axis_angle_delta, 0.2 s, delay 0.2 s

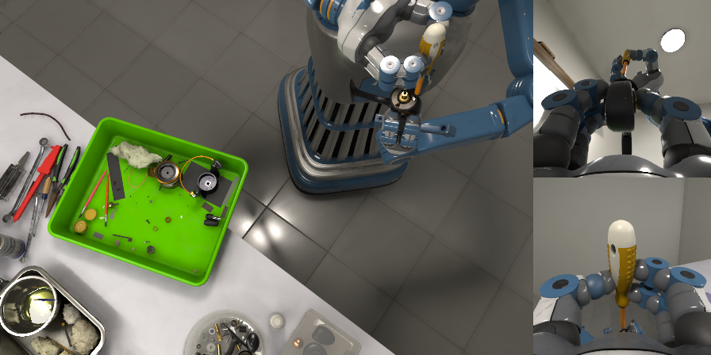R 422 -171 469, 78 62 7, 61 -76 -23, 12, tips 0 -17 106, 15 18 109, -15 16 109. L 417 -147 320, 8 -24 97, -91 37 17, 23, tips 0 23 115, 14 -22 117, -16 -22 117. Camera 687 -402 901, -31 4 -95, 14 99 0

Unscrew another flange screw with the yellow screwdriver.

right position: -0.6 0.1 0.2; rotation: -0.02 -0.13 -0.99 10.1; gripper: 0.0; thumb: 0.0 0.8 -0.5; index: 0.0 -1.1 -0.7; middle: -0.1 -0.8 -0.5
left position: 0.8 -0.1 0.1; rotation: 0.05 -0.21 0.98 51.4; gripper: 0.7; thumb: 0.0 -1.6 -0.9; index: -0.8 1.3 -0.8; middle: 1.0 1.3 -0.7
